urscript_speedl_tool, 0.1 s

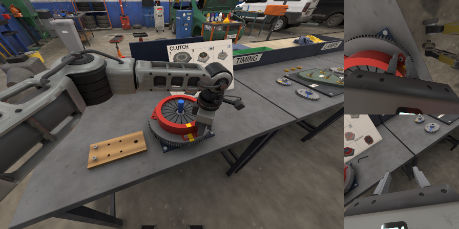R 530 210 221, 7 64 76, 100 0 -9, 60. L 111 352 281, 0 100 0, -38 0 -93, 22. Base. Head 0 44. Camera 439, 0 70 72, 100 0 0

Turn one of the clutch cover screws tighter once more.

speedl(in_tool([0.000, 0.000, 0.000, 0.00, 0.00, 0.00]), a=5) # right
rq_move(117) # right
speedl(in_tool([-0.008, 0.001, 0.033, 0.00, 0.00, 0.00]), a=5) # left
rq_move(205) # left
set_base([0.000, 0.000, 0.00])
set_head([0.00, 0.00])
